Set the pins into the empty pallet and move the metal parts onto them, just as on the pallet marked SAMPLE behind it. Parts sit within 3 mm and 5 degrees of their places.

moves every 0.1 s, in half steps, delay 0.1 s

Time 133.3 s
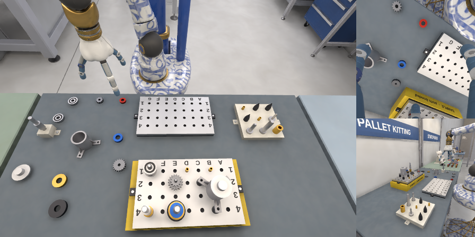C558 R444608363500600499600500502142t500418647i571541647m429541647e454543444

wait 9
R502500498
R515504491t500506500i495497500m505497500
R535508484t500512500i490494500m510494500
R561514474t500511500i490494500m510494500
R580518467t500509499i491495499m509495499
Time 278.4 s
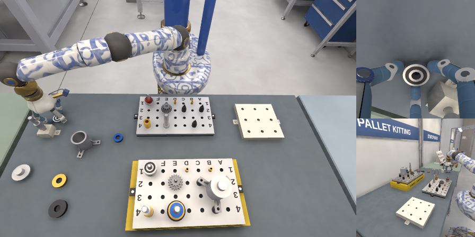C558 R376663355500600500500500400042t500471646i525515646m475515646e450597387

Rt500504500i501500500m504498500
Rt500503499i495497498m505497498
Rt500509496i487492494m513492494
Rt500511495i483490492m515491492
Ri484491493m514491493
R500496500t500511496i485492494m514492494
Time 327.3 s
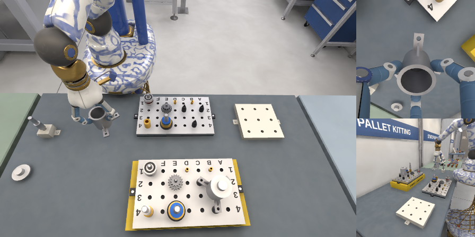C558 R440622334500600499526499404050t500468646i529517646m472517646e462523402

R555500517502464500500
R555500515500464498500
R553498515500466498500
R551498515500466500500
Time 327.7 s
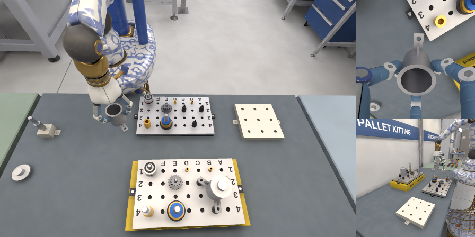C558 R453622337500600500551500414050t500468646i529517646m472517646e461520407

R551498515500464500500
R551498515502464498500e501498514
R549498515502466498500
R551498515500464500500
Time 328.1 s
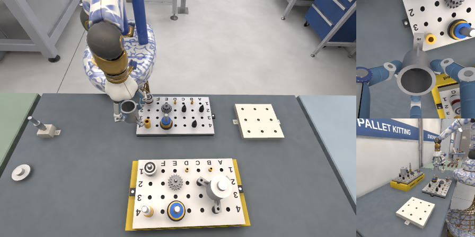C558 R464622341500600500572500431050t500468646i529517646m472517646e461520411

R551498515500464500500
R551498515500466498500
R551500515500466498500
R549498515500464498500
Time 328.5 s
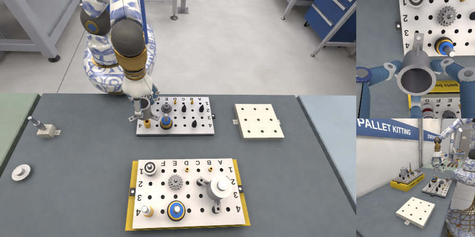C558 R475622344500600500588500452050t500468646i529517646m472517646e461519413

R551498515500464500500e512506507
R551498515500464500500
R553498515502466498500
R553498515502466498500
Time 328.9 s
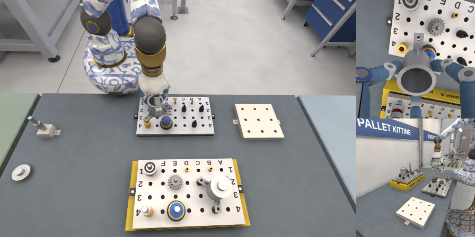C558 R486622348500600500598500478050t500468646i529517646m472517646e463520415

R555500515500464500500
R557500517500464500500
R557498517500466498500
R559500517500466498500i476484489m524485488e522512505
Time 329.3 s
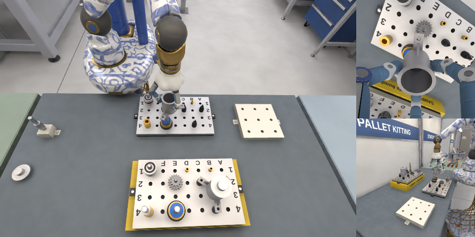C558 R499622351500600500600500505050t500468646i529517646m472517646e466522415

R563502519500464498500
R567508520500464500500
R567514520500466500500
R565524518500468498500
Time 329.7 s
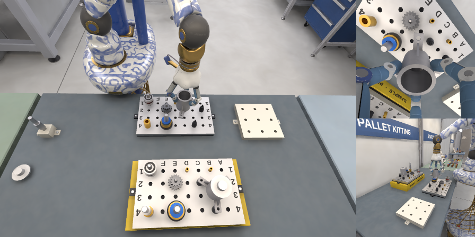C558 R513623355499600500595501531050t500468646i530517646m472517646e471525416

R561536519500468498500
R545542514500476498500e536528498
R522538507
R506524504
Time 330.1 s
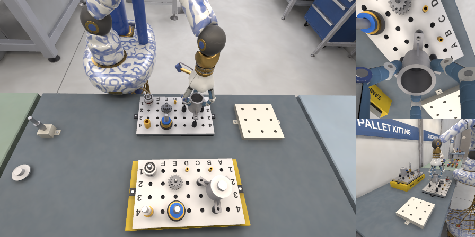C558 R524632359500600500587500549050t500468646i530517646m472517646e479530415

hold
R498500500
hold
hold
R498504500500502502500
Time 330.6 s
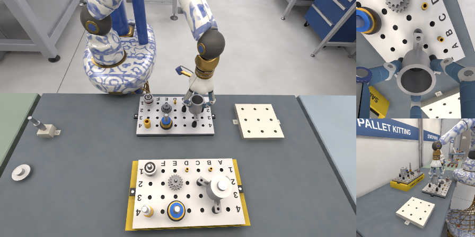C558 R525634359500600500587500549050t500468646i530517646m472517646e480532415

R498508500500502504500
R498508500
R498506500
R498506500
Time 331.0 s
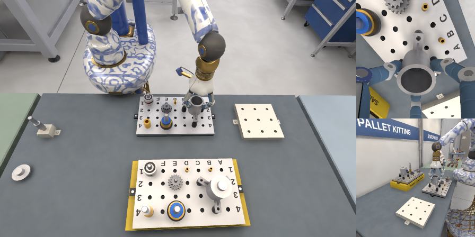C558 R524636359499600500587501548050t500468646i530517646m472517646e481533414

R500508500
R500514500
R500516500
R500512500
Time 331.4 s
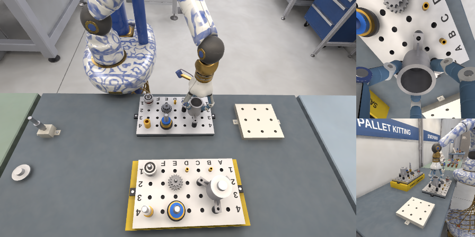C558 R524639359499600500587501548050t500468646i530517646m472517646e482534414

R498506500i475485489m523484488
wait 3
R500500500t500510497i487492496m512492496
Rt500501500i499500500m501500500
Rt500499500i501500500m499500500
Rt500499500i501501500m499501500
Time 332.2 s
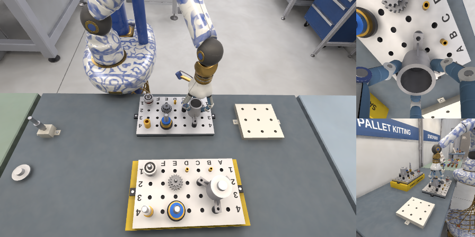C558 R524640359499600500587501548052t500467646i531517647m471517646e483534414

Rt500498500i501501500m499501500
Rt500498500i502501500m498501500
Rt500492500i506503500m494503500
Rt500493500i505503500
Ri503502500
hold
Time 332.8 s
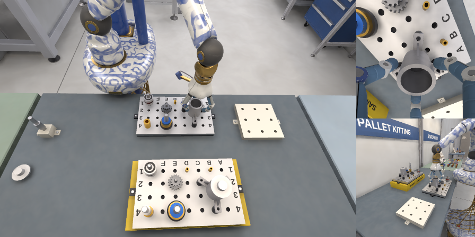C558 R524640359499600500587501548065t500459646i536520647m466520646e483534414

hold
hold
R500484500t500499500i501501500m499501500
R498468498500502500500
R484460495
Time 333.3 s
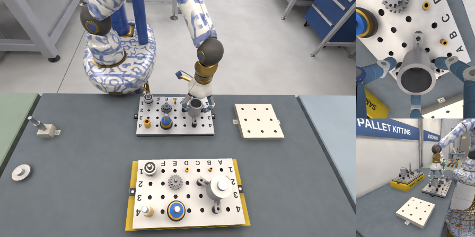C558 R524639359499600500587501548068t500458646i536521647m464521646e482534414

R465460488500502500500
R439468475500504500500e466474498
R416480467500508500500e464474492
R406492465500510502500e463476486
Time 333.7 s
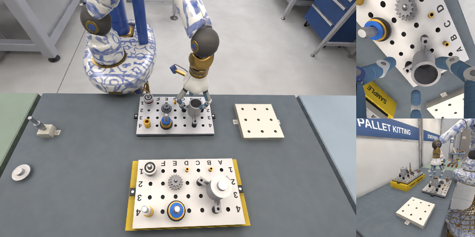C558 R517631356499600500589501547069t500457646i537522647m463522646e476529414

R402498463500512502500e465480482
R402502463500512500500e469484480
R402506463500512500500
R402506463500514502500
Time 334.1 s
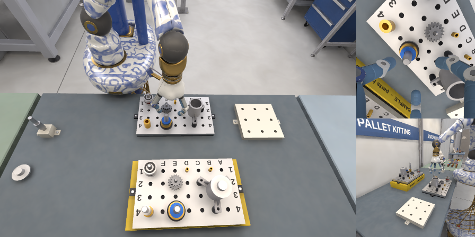C558 R496630348500600500592501539069t500457646i537522647m463522646e468524410

R402506461500514502500
R402506461500514502500e481498473
R402506463500514500500e484500471
R404506463500514500500
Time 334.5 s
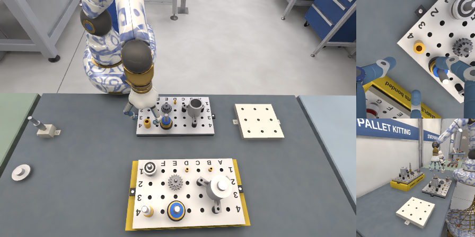C558 R474632339499600500596501529069t500457646i537522647m463522646e462522404

R402506463500516502500
R402506463500516502500
R404506463500516500500
R404506461498516500500e486514457
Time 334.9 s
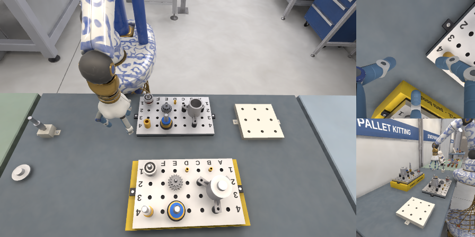C558 R453633331499600501598500518069t500457646i537522647m463522646e458522396

R402506461498516502500
R402506463500516502500
R402506461500516500500
R404506461498516500500e475524445
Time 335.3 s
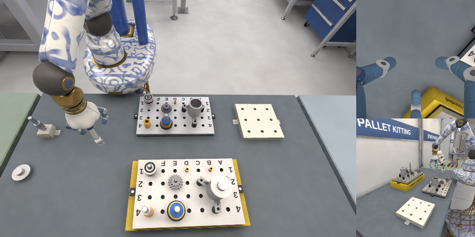C558 R431635323499600501600500506069t500457646i537522647m463522646e453526385

R404508463498516500500e473528445
R404508463498516500500e465528446
R400506461498516502500e459532446
R402506461500514502500e455534446
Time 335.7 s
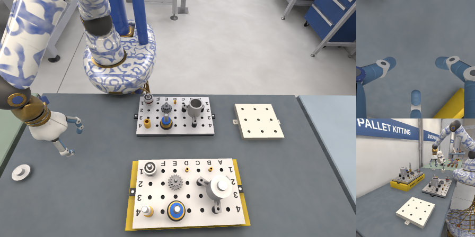C558 R410636314500600501600500494069t500457646i537522647m463522646e446532373

R402508463500514500500e451536449
R402510463498512500500e447540451
R402512463498512500500e443544455
R406520463498512500500e439550455
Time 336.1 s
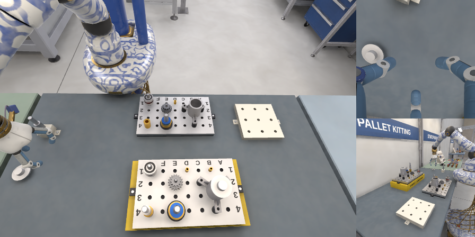C558 R388638306500600501599500484069t500457646i537522647m463522646e435540361

R410530463498510500500
R422546470498510502500
R441556477496508502500
R467552488
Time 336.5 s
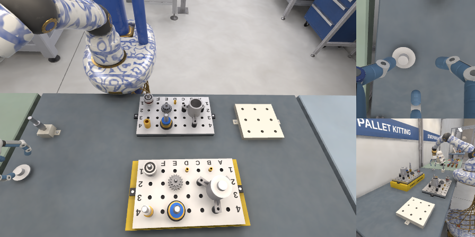C558 R369645298500600502597500476069t500457646i537522647m463522646e421552352

R488540495498502500500
R500522498
hold
hold
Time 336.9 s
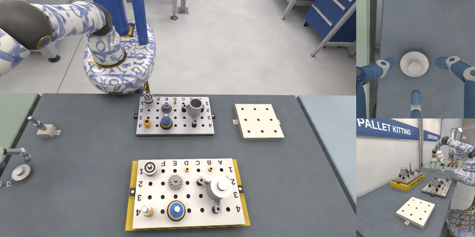C558 R365653296500600501597500474069t500457646i537522647m463522646e417558349

hold
R500510498
R498522496500498502500
R498534496
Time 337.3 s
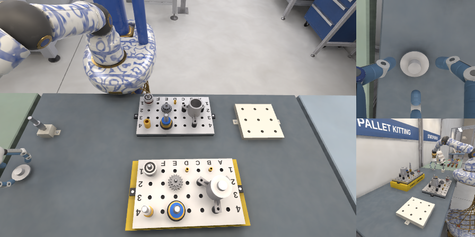C558 R365654296500600500597500474069t500457646i537522647m463522646e417559349

R498538498e499524490
R498530500498500500500e502518492
R500520500
hold
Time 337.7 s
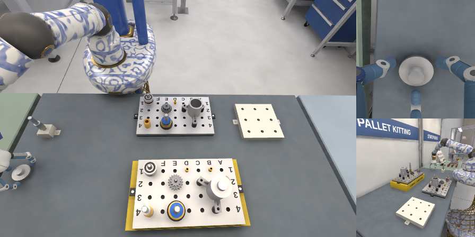C558 R364662296500600500597500475069t500457646i537522647m463522646e416563347

hold
hold
Rt500505500i496497500m504497500
hold
Rt500505500i496498500
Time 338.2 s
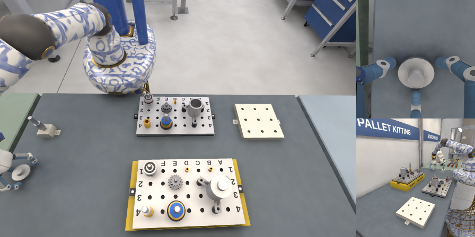C558 R364663296500600500597500475068t500458646i537521647m464521646e416564346

Rt500505500i496498500m504498500
Rt500505500i496498500m504498500
Rt500505500i496498500
Rt500499500i499500500m503498500
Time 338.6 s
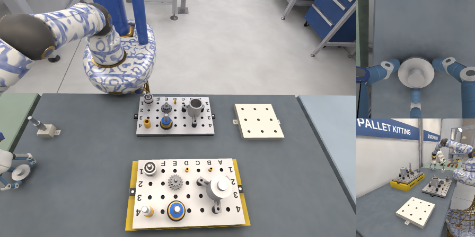C558 R364663296500600500597500475056t500465647i532518647m469518646e416564346

Rt500503499i495497499m503498499
Rt500510497i487492496m512493497
Rt500518495i479487492m519489493
R502490502t500519494i478487491m521488492
R504474502t500518494i478487491
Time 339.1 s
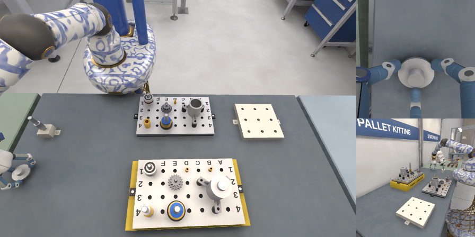C558 R364663296500600500597500475052t500466646i530518646m471517646e416564346

R518458507
R545450518i479486491
R572452528
R590462535e572444534
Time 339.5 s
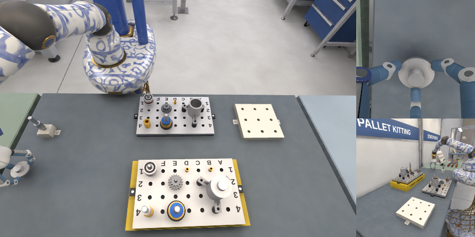C558 R369655298500600499597500475051t500467646i530518646m471517646e421556349

R596470539e574450536
R600476539502502500500
R600480539
R600482539
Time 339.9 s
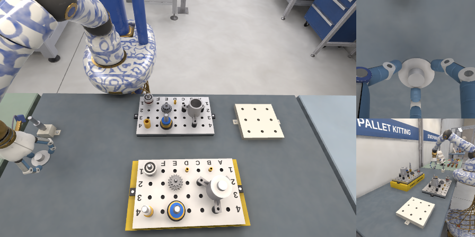C558 R389648305499600499597500474051t500467646i530518646m471517646e436544358

R600480539e561464551
R600480541e561468555
R602482541502502500500
R600482539
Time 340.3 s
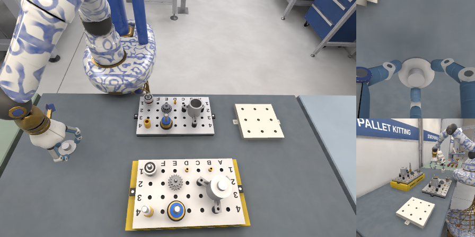C558 R411644314499600499596500474051t500467646i530518646m471517646e449535370

R598482539
R598482539e541480560
R600482539502502500500
R600482537i479485491
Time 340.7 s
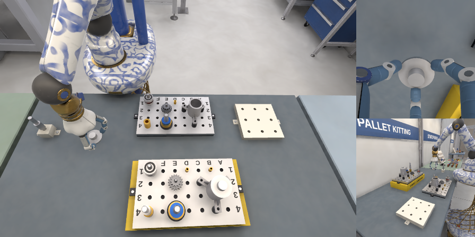C558 R433641323499600499596501473051t500467646i530518646m471517646e459529383

R598482539
R598482539e527490559
R600482539500502500500e529494557
R600482537e525494553
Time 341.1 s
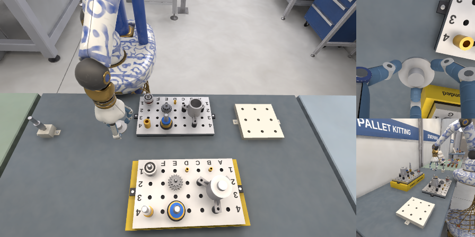C558 R454637331499600500596501472051t500467646i530517646m472517646e465526396

R598482537t500510498i488495496m512493496e521498547
R598484537t500508499i492498499e520500545
R565490524t500493506i509507509m491505508e514502527
R523496509t500493506i508506508m492505508e504500508
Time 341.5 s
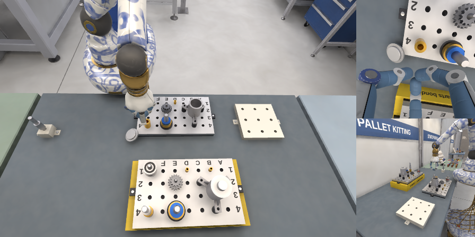C558 R476633340499600500596501471002t500488640i507503638m493504638e470526408

Rt500497505i506504506m494504506e498500500
Rt500505501i499500502m500500502
Rt500509501i497498501m503498501
R500500500t500508500i496498500m503498500
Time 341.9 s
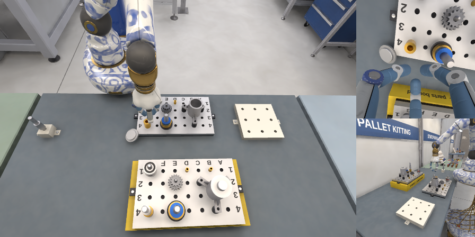C558 R479632341499600500596501471017t500484647i514508646m486508646e471526409

Rt500506500i496497500m504498500
Rt500506500i496497500m505498500
Ri496497500m504498500
R494500498500502500500t500492500i503502500m498501500
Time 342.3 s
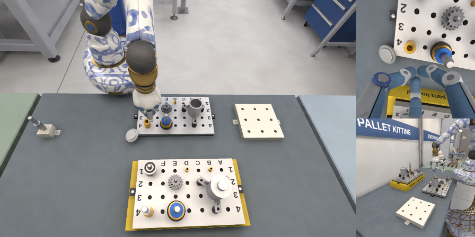C558 R479633341499600500596501471004t500493647i510506647m490506647e471526409

R484500495502504496500t500486500i509505500m491505500
R473498491502508494500t500483499i513508500m487507500
R467498490504512492500t500482500i516509500m484509500
R467500490503514490500t500481500i516510500m483509500
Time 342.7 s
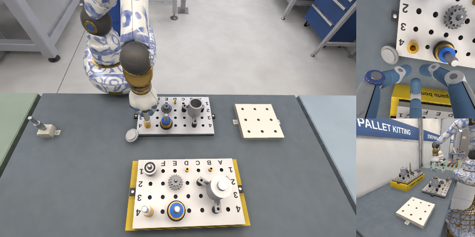C558 R476632340502600501595499468021t500481647i516509647m484509647e469525407

R467500488503514490500t500481500i517510500m483510500
R467500488505514490500t500486500i513508500m487507500
R467500490505516488500
R467502490505516488500
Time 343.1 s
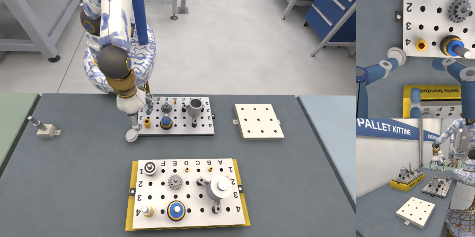C558 R469633338510599504590493458065t500459647i535520647m465520647e465524402

R467506490507516488500e490506470
R469512490507518488500
R471518490507518488500
R473522491507516490500
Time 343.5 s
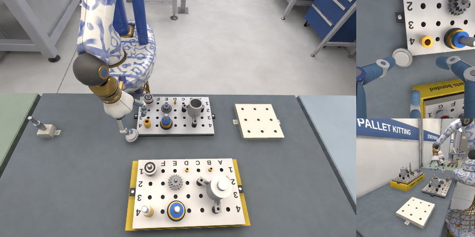C558 R463634335520598507583487446072t500456647i538522647m462521647e462525396

R480526493507514490500
R484528495507514490500
R486530497507514490500
R490532497508514492500
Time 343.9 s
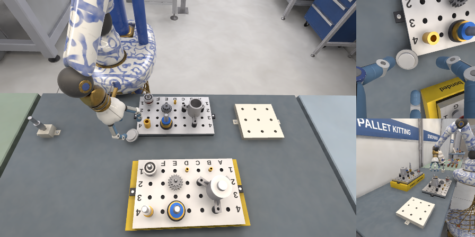C558 R458639334528595510575484436072t500456647i538522647m462521647e460528387

R492532496508512492500
R494532498506508494500e504524468
R494534500
R498532500
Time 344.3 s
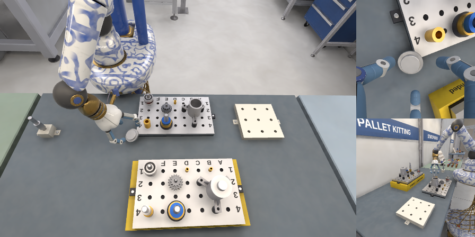C558 R457647333535593512569484429072t500456647i538522647m462521647e460533379

R498528500
R498522500
R500512500
hold
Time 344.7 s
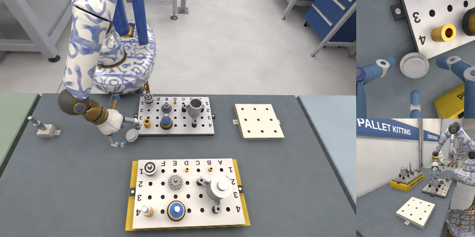C558 R456653333535593512569484429072t500456647i538522647m462521647e461537375

hold
R500508500
R502518502
R506524502500502498500
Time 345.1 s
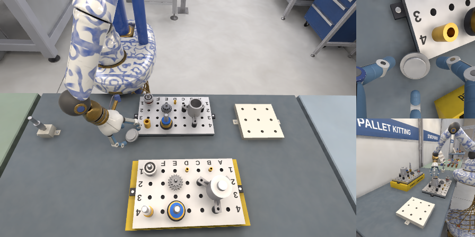C558 R456654333535593512569483429072t500456647i538522647m462521647e461537375

R508524502
R506522502
R506518502e512512495
R504510502498500500500
